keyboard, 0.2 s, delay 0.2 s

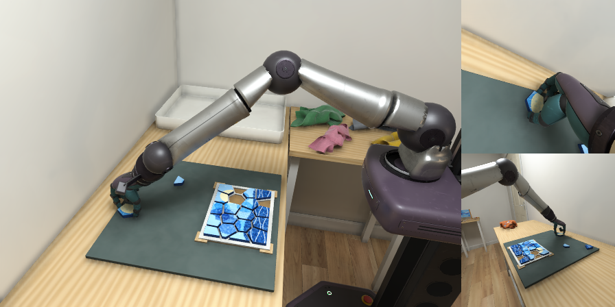R -256 631 692, -2 100 1, -88 -2 48, 29, tips 15 17 125, 15 77 126, 6 43 74, -9 40 66, -21 39 60. Base. Camera 659, 3 53 85, 100 -5 0

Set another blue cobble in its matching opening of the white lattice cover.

> d2 r20 w1 q1 x16 thumb 0 3 -1 index 0 -3 -1 middle 0 0 -2 ring 0 0 -1 little 0 0 -1
